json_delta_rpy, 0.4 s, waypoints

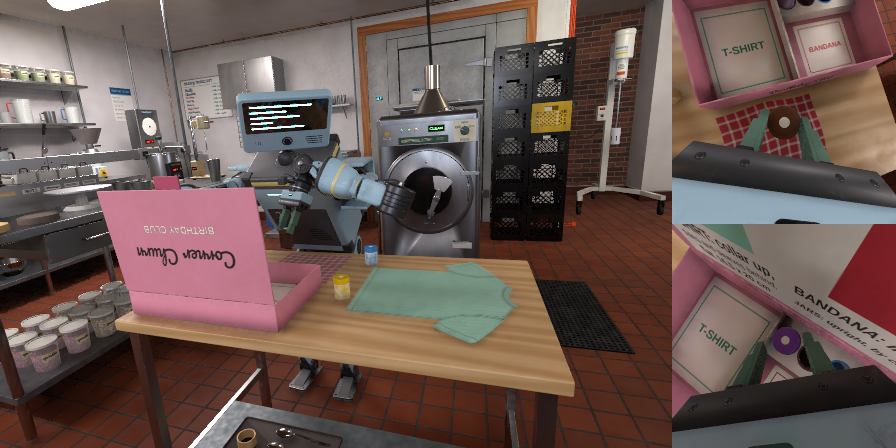R 725 17 99, 34 38 -86, 74 -68 -1, 51. L 434 123 152, 45 -22 -87, -44 -90 -1, 41. Base. Camera 1428 714 436, -90 -38 -24, -37 93 -7

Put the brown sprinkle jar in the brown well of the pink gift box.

{"right": {"position": {"x": -55.2, "y": -67.1, "z": 24.9}, "rotation": {"roll": -1.4, "pitch": 0.9, "yaw": -1.8}, "grip": 0.51}, "left": {"position": {"x": 15.6, "y": -5.0, "z": 0.3}, "rotation": {"roll": 0.0, "pitch": 0.0, "yaw": -0.9}, "grip": 0.27}}
